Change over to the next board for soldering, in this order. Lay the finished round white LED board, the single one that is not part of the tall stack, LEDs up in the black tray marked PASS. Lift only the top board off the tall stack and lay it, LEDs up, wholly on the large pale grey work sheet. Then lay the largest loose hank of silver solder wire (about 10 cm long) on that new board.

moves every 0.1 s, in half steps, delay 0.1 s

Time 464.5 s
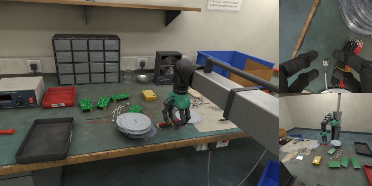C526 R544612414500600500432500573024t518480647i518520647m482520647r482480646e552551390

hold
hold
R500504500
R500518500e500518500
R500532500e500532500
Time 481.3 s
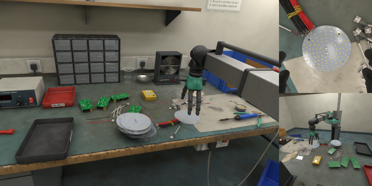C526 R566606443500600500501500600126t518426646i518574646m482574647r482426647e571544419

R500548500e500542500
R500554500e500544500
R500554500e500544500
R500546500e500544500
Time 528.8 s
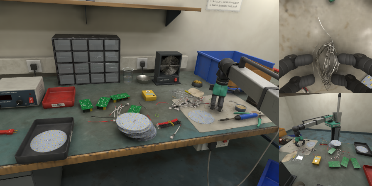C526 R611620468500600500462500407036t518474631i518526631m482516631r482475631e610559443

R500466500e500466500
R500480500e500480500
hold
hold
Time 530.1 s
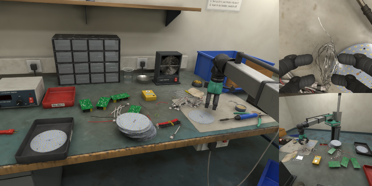C526 R596616456500600500462500407036t518474631i518526631m482516631r482475631e595554430

R432500452
R449500464
R467500477
R485500490
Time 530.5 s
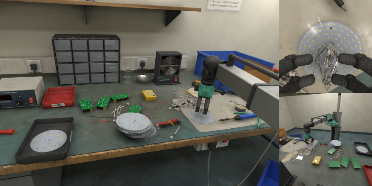C526 R583616447500600500462500407036t518474631i518526631m482516631r482475631e584554422

hold
hold
hold
R500500500
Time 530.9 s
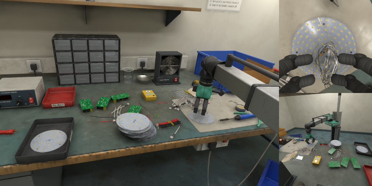C526 R582616446500600500462500407036t518474631i518526631m482516631r482475631e584554421

R500504500
R500516500e500516500
R500530500e500530500
R500534500e500534500
R500526500e500526500
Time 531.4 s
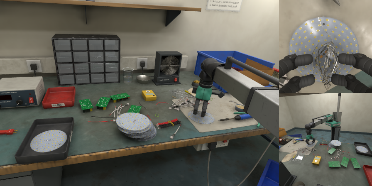C526 R581620446500600500462500407036t518474631i518526631m482516631r482475631e584560421

hold
hold
hold
R500500500
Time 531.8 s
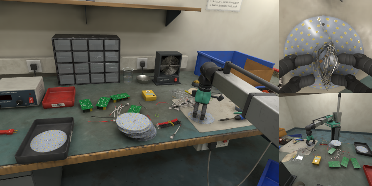C526 R582622446500600500462500407036t518474631i518526631m482516631r482475631e584561421

hold
Rt500505498i500493497m500494497r500507497
Rt500501500i500498500m500499500r500502500
Rt500499500i500501500m500501500r500499500
Rt500497500i500503500m500503500r500497500
Rt500496500i500504500m500504500r500496500
Rt500493500i500508503m500515500r500493501
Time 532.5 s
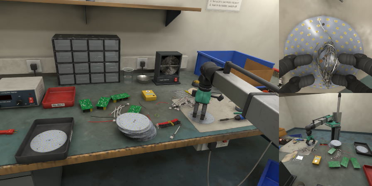C526 R582622446500600500462500407040t518472631i518528631m482518631r482473631e584561421

Rt500495500i500504500r500495500
Rt500497500
hold
Rt500501500
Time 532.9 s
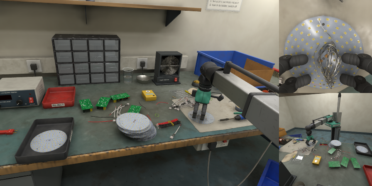C526 R582622446500600500462500407049t518467631i518532631m482532631r482468631e584561421

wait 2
R500498500
R500488500e500488500
R500472500e500472500
R500456500e500460500
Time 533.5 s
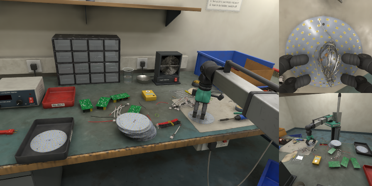C526 R582620446500600500462500407048t518468631i518532631m482532631r482468631e584558421

R500446500e500456500
R500446500e500456500
R500450500e500456500
R500462500e500462500
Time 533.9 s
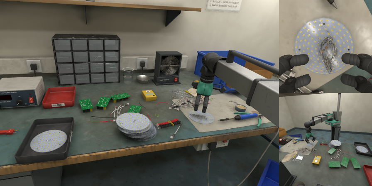C526 R582609446500600500462500407048t518468631i518532631m482532631r482468631e584548421

R500480500e500480500
hold
hold
hold
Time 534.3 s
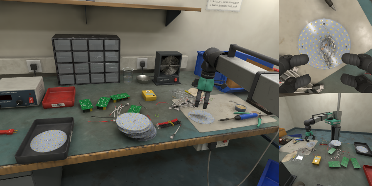C526 R582607446500600500462500407048t518468631i518532631m482532631r482468631e584545421

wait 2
Rt500495505i500505505m500505505r500495505
Rt500485512i500518513m500518513r500482513
Rt500469516i500533516m500533516r500468516
Rt500468511i500535510m500535510r500465510
Rt500476504
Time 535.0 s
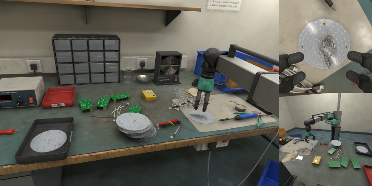C526 R582607446500600500462500407095t518446646i518557646m482556646r482444646e584545421

Rt500487500i500511500m500511500r500488500
Rt500493499
Rt500497499r500499500
Rt500505499i500495500m500495500r500505500
R494500494500506500500t500513500i500488500m500488500r500513500
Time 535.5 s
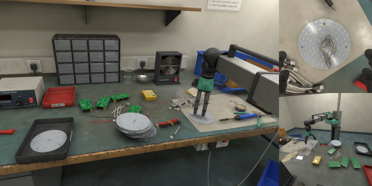C526 R582607446500600500462500407126t518426647i518574647m482574647r482426647e584545421

R488500486500514500500t500512500i500489500
R475500475500526500500t500510500i500489500m500490500r500511500
R466500466500540500500t500506500i500489500m500489500r500511500
R458500454500550500500t500504500i500489500m500489500r500511500
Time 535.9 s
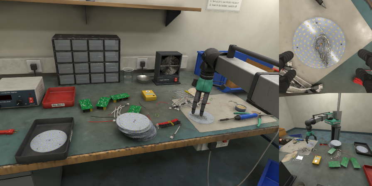C526 R578607442500600500449500414103t518441647i518560647m482560647r482440647e580545416

R452500448500554500500t500504500i500489500m500489500r500511500
R451500447500556500500t500506500i500489500m500489500r500511500
R450500447500558500500t500507500i500489500m500489500r500511500
R449500446500560500500t500508500i500489500m500489500r500511500
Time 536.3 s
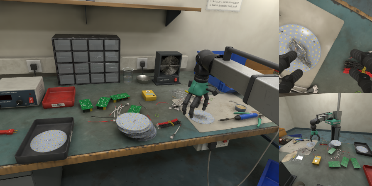C526 R567607431500600500418500442084t518447647i518547647m482547647r482453647e570545405

R450500445498558501500t500509500i500489500m500489500r500511500
R451500447498558501500t500509500i500488500m500488500r500512500
R451500449500558500500t500509500i500488500m500488500r500512500
R450500447500558500500t500510500i500487500m500487500r500513500
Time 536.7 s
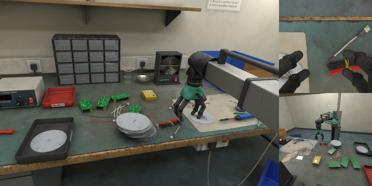C526 R556607419500600500401500483060t518458647i518534647m482534647r482466647e561545393

R451500447501558502500t500512500i500488500m500488500r500512500
R451500447501558502500t500512500i500494500m500494500r500506500
R451500447498558501500t500513500i500496500m500495500r500504500
R455500454498552501500t500502499i500495499m500495499r500505499
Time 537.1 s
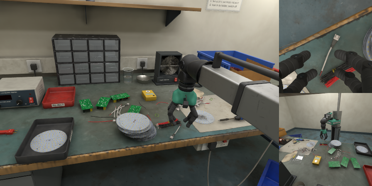C526 R546607407500600501404500527035t518471647i518522647m482522647r482478647e552545382

R462500462500544500500t500504498i500490497m500490497r500510497
R473500471500532500500t500502499i500498499m500498499r500502499
R483500482500520500500t500507499i500495498m500495498r500505498
Rt500509498i500492497m500492497r500508497
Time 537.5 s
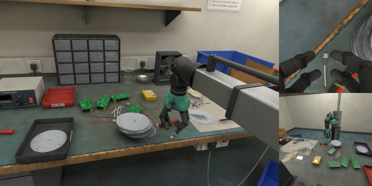C526 R538607399500600500416500554023t518477646i518516645m482516645r482484645e547545376

Rt500500501i500504501m500504501r500496501
R500500500t500499501
hold
Rt500500501
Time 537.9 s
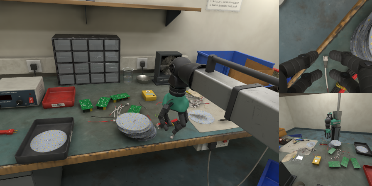C526 R538607399500600500417500556022t518480646i518518646m482518646r482482646e547545375

hold
R500504500
R500518500e503518501
R500536500e503534501
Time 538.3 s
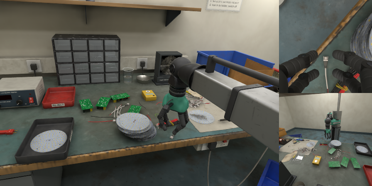C526 R538608399500600500417500555024t518480647i518520646m482520646r482480646e547547375

R500548500e501544502
R500550500e501544502
R500544500e501544502
R500532500e501532502
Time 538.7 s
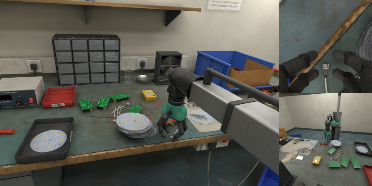C526 R538618399500600500417500555024t518480647i518520646m482520646r482480646e547557375

hold
R500500500
hold
hold
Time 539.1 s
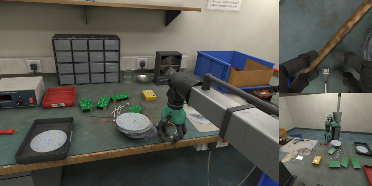C526 R538620399500600500417500555024t518480647i518520646m482520646r482480646e547559375

hold
Rt500506499i500496500m500496500r500504500
Rt500506499
Rt500505500i500496500m500496500r500504500
Rt500504500i500496500m500496500r500504500
Rt500504500i500496500m500496500r500504500
Rt500504500i500496500m500496500r500504500
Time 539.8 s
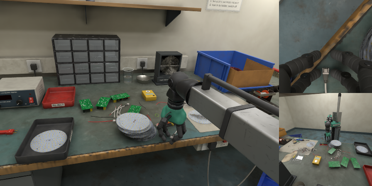C526 R538620399500600500417500555012t518487646i518515646m482515646r482485646e547559375

Ri500496500m500496500r500504500
Rt500502499i500495498m500496498r500505498
Rt500504498i500493497m500492497r500508497
Rt500504498
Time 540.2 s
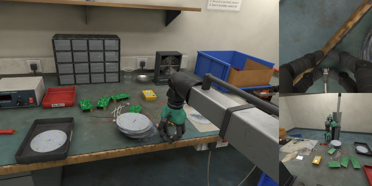C526 R538620399500600500417500555002t518491645i518509645m482511646r482489646e547559375

Rt500504499i500495499m500493498
Ri500497499r500507497
hold
Rt500499500i500501500m500497499r500503499
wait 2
Rt500503499i500497499m500493497r500507498
R501500502498502501500t500503499
R502500508498506501500
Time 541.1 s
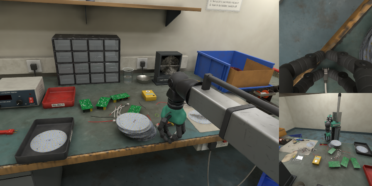C526 R538620399500600500417500556000t518493645i518507644m482510646r482490645e547559376

R503500519500510500500i500497499r500506498
R507502530500516500500t500499500i500501500m500497499r500502499
R510502540500520500500
R515500542500516500500r500503499
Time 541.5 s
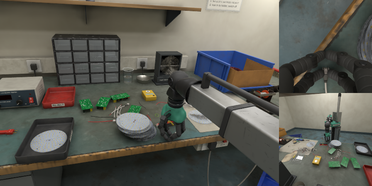C526 R539620403500600500422500563000t518493645i518507644m482510645r482489645e547559381

R519500540500512500500t500503499i500496499m500494498r500507498
R517500532501508502500i500496499
R511502521
R506502511500502500500t500499500i500501500m500498499r500503499
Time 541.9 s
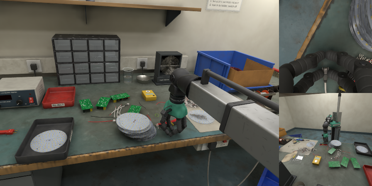C526 R542620410500600500428500569000t518493645i518507644m482510645r482490645e550559387

hold
R502500504
Rt500503499i500497499m500494498r500506498
R500502500i500496499
hold
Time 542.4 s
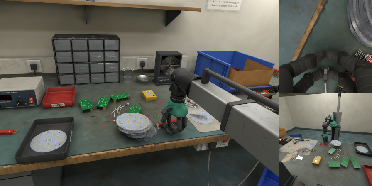C526 R542620411500600500428500570000t518493645i518507644m482510645r482490645e550559387

Ri500497499r500506498
hold
Rt500501500
Rt500498500i500501499m500498499r500503499
Rt500492501i500507501m500504501r500496501
Rt500488501i500512502m500509501r500491501
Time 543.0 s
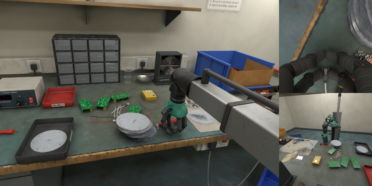C526 R542620410500600500428500570000t518492645i518507644m482510645r482490645e550559387

Rt500489502i500512503m500510502r500490502
Rm500509501r500491501
Rt500496501i500505501m500505501
Rt500496501i500505501m500503501r500495501
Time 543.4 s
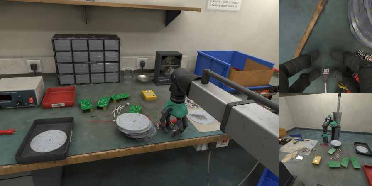C526 R542620410500600500428500570019t518482646i518517646m482519646r482481646e550559387

Rm500502501
hold
Ri500504501
hold
Ri500504501m500503501
R501500502
R501492502t500497500i500504501e500492500
R501478502e500478500
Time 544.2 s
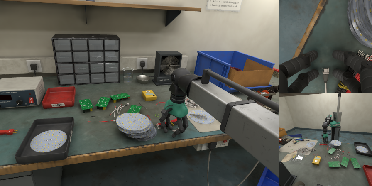C526 R542620411500600500428500569027t518479647i518522647m482521647r482478647e550558387

R500462500t500501500i500501500m500500501r500501500e500464500
R500450500i500498500m500498500r500502500e500458500
R500442500e500456500
R500444500m500498499e500456500
